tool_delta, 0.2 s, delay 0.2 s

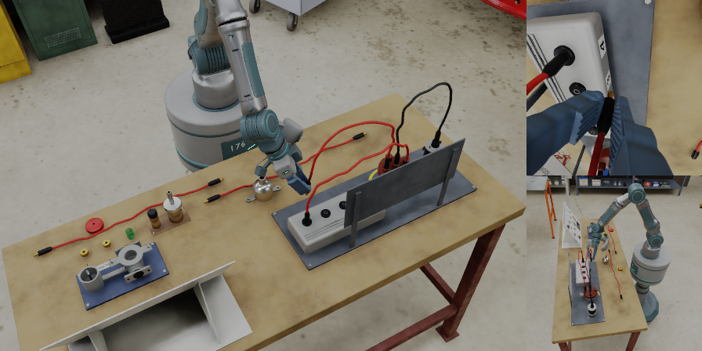R 50 1087 963, 44 90 -1, -9 6 99, 13. Base. Camera 1212, -4 73 68, 100 6 0

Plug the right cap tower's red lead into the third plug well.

R467451532493489501487 B500500500
